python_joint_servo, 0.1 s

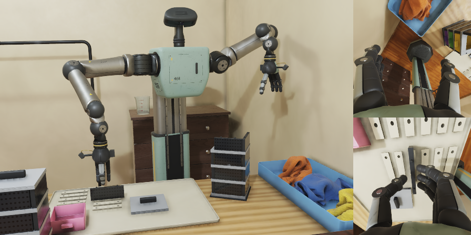R joints 93 86 -129 103 -55 -7 -61, 345 -521 103, 0 1 -100, -97 25 0, 21, tips 0 -20 145, 23 18 146, 0 18 146, -23 18 147. L joints 160 63 -142 129 -85 30 -106, 383 355 445, 0 0 -100, 34 -94 0, 126, tips 0 76 145, 23 -74 147, 0 -74 147, -23 -74 147. Torso joints 838. Base. Camera 1735 -776 607, -90 40 -17, 41 91 -3
right.servo_j([1.628, 1.505, -2.244, 1.805, -0.961, -0.128, -1.064])
right.gripper.move(0.021)
right.move_thumb(0.000, -0.020, 0.145)
right.move_index(0.023, 0.018, 0.146)
right.move_middle(0.000, 0.018, 0.146)
right.move_ring(-0.023, 0.018, 0.147)
left.servo_j([2.800, 1.095, -2.473, 2.253, -1.482, 0.516, -1.853])
left.gripper.move(0.126)
left.move_thumb(0.000, 0.076, 0.145)
left.move_index(0.023, -0.074, 0.147)
left.move_middle(0.000, -0.074, 0.147)
left.move_ring(-0.023, -0.074, 0.147)
torso.move(0.838)
base.move(0.000, 0.000, 0.000)

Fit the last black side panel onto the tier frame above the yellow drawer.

right.servo_j([1.605, 1.486, -2.253, 1.791, -0.927, -0.126, -1.061])
right.move_thumb(0.000, -0.020, 0.144)
left.servo_j([2.799, 1.094, -2.473, 2.252, -1.482, 0.516, -1.853])
